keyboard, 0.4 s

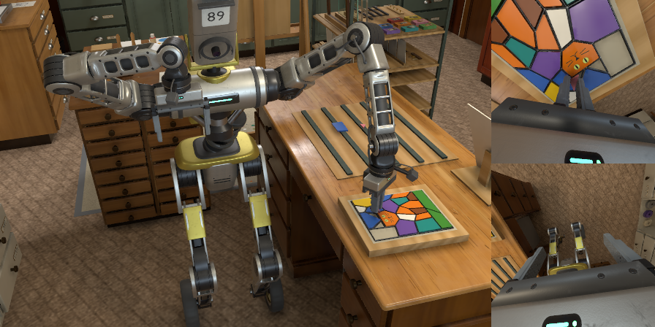R -185 579 1064, 0 100 0, -98 0 -22, 110. L 338 874 1108, 0 100 1, -66 1 -75, 13. Base. Camera 931, -3 54 84, 100 5 0

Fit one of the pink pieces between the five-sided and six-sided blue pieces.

L> a4 f2 s4 x3
